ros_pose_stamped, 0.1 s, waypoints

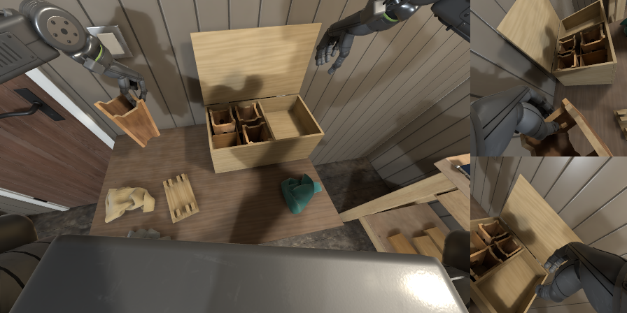R 543 -205 402, 0 0 -100, 92 40 0, 30, tips 13 18 104, 17 61 105, 4 61 105, -11 61 102, -23 63 92. L 500 315 304, -19 14 -97, -82 52 24, 4, tips 13 -28 105, 21 -44 105, 6 -45 105, -8 -36 47, -18 -35 43. Base. Head 3 57. Camera 123 4 612, 54 3 -84, 5 -100 0
right_pose: {position: {x: 0.5433, y: -0.2045, z: 0.4020}, orientation: {x: 0.549, y: 0.836, z: 0.001, w: 0.001}}
right_gripper: {position: 0.0304}
right_thumb: {thumb_x: 0.0126, thumb_y: 0.0179, thumb_z: 0.1045}
right_index: {index_x: 0.0173, index_y: 0.0608, index_z: 0.1050}
right_middle: {middle_x: 0.0037, middle_y: 0.0612, middle_z: 0.1052}
right_ring: {ring_x: -0.0109, ring_y: 0.0612, ring_z: 0.1024}
right_little: {little_x: -0.0234, little_y: 0.0631, little_z: 0.0916}
left_pose: {position: {x: 0.5002, y: 0.3153, z: 0.3037}, orientation: {x: 0.478, y: -0.870, z: -0.108, w: 0.051}}
left_gripper: {position: 0.0043}
left_thumb: {thumb_x: 0.0129, thumb_y: -0.0281, thumb_z: 0.1046}
left_index: {index_x: 0.0206, index_y: -0.0445, index_z: 0.1050}
left_middle: {middle_x: 0.0057, middle_y: -0.0454, middle_z: 0.1047}
left_ring: {ring_x: -0.0084, ring_y: -0.0358, ring_z: 0.0472}
left_little: {little_x: -0.0182, little_y: -0.0355, little_z: 0.0429}
base: {forward: 0.0000, left: 0.0000, turn_left: 0.000}
head: {pan: 0.051, tilt: 1.002}

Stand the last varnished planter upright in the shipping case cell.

right_pose: {position: {x: 0.5431, y: -0.2050, z: 0.4020}, orientation: {x: 0.553, y: 0.833, z: 0.005, w: 0.002}}
right_gripper: {position: 0.0302}
right_thumb: {thumb_x: 0.0126, thumb_y: 0.0182, thumb_z: 0.1044}
right_index: {index_x: 0.0183, index_y: 0.0609, index_z: 0.1050}
right_ring: {ring_x: -0.0108, ring_y: 0.0608, ring_z: 0.1023}
right_little: {little_x: -0.0243, little_y: 0.0635, little_z: 0.0918}
left_pose: {position: {x: 0.4917, y: 0.2586, z: 0.3242}, orientation: {x: 0.399, y: -0.907, z: -0.128, w: 0.049}}
left_gripper: {position: 0.0000}
left_thumb: {thumb_x: 0.0159, thumb_y: -0.0480, thumb_z: 0.0966}
left_index: {index_x: 0.0181, index_y: -0.0359, index_z: 0.1014}
left_middle: {middle_x: 0.0049, middle_y: -0.0398, middle_z: 0.1020}
left_ring: {ring_x: -0.0085, ring_y: -0.0351, ring_z: 0.0469}
left_little: {little_x: -0.0180, little_y: -0.0355, little_z: 0.0430}
base: {forward: -0.0002, left: 0.0001, turn_left: 0.000}
head: {pan: 0.051, tilt: 0.997}
